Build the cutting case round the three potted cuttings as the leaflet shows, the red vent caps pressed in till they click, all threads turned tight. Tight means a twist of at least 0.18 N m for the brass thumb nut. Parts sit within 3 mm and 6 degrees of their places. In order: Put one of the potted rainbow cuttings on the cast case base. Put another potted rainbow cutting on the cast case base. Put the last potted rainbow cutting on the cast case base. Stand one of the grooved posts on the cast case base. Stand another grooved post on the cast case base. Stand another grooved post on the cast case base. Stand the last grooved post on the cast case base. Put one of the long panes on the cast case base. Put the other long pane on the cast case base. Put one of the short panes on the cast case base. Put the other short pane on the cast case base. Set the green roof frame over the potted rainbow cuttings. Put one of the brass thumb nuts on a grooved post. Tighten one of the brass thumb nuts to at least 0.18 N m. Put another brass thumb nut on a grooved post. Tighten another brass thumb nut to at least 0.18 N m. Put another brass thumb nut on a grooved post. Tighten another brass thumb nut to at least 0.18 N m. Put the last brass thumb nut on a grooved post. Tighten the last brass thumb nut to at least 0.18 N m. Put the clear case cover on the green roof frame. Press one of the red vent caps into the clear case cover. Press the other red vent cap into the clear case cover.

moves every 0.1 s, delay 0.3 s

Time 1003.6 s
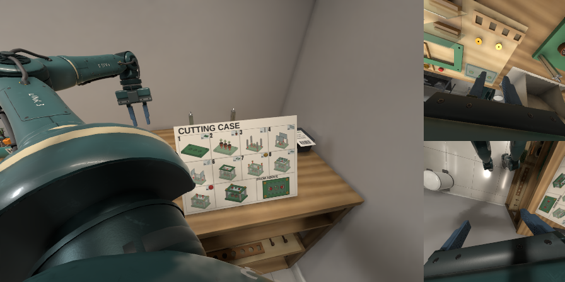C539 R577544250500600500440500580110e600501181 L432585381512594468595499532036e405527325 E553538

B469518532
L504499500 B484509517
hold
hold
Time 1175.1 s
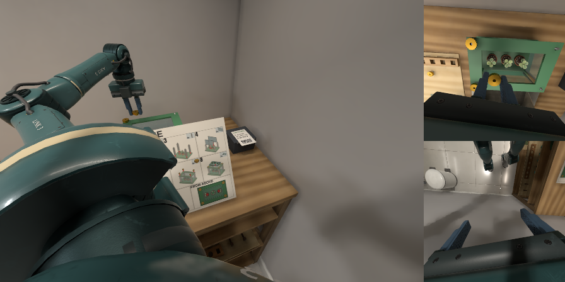C539 R577544250500600500440500580110e603502180 L425581401501600500595499530026e410543330 E553538

L541496536501465500500
L539502535501466500500
L536509533501469500500
L524516522501479501500
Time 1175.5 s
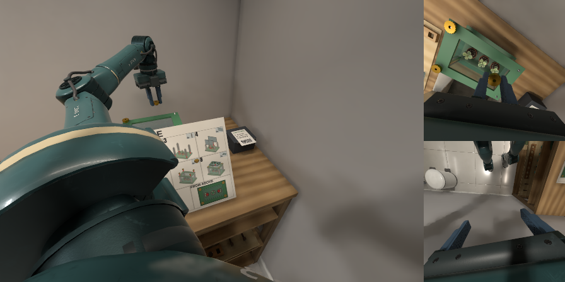C539 R577544250500600500440500580110e603502180 L442578416501600500568499573026e429541345 E553538

L510518510501490501500
L500513503
hold
hold
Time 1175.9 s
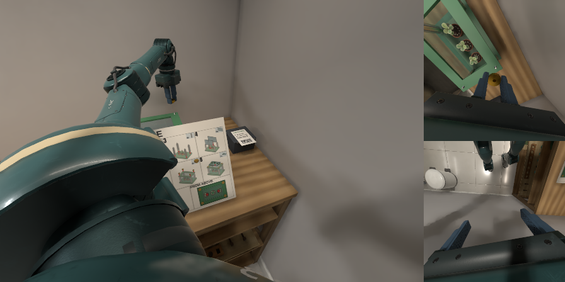C539 R577544250500600500440500580110e603502180 L453583426500600500542500591026e445541352 E553538

hold
L500505500
L500512500
L500516501
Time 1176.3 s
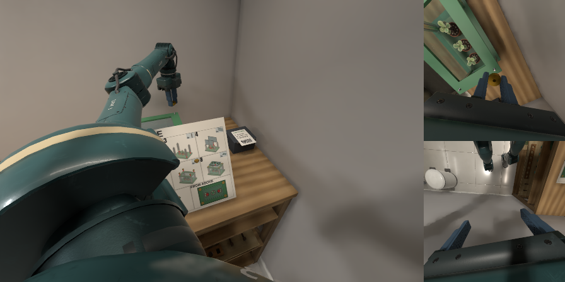C539 R577544250500600500440500580110e603502180 L453585426501600501542499591026e445542352 E553538

L500517501
L501515500
L500512500
L500508500
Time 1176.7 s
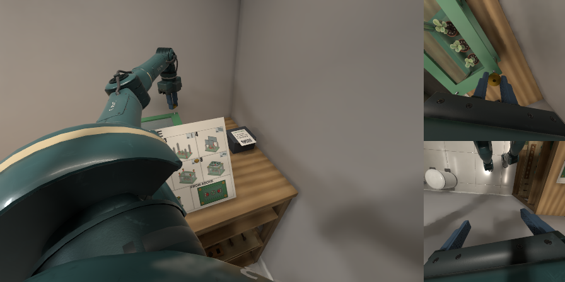C539 R577544250500600500440500580110e603502180 L453591426501600501542499591026e444544352 E553538

L500506500
L500505500
L500505500
hold
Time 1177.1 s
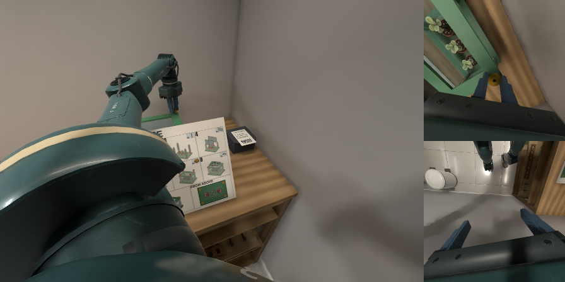C539 R577544250500600500440500580110e603502180 L453595426501600501542499591026e444545352 E553538

hold
hold
L500501500500521500500
L500501500500542500500
L500501500500553500500
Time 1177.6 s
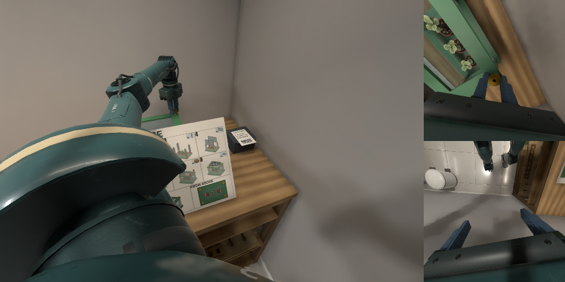C539 R577544250500600500440500580110e603502180 L453596426501600501542499591026e444545352 E553538

L500501500500554500500
L500501501500554500500
L500501501500554500500
L500501500500554501500
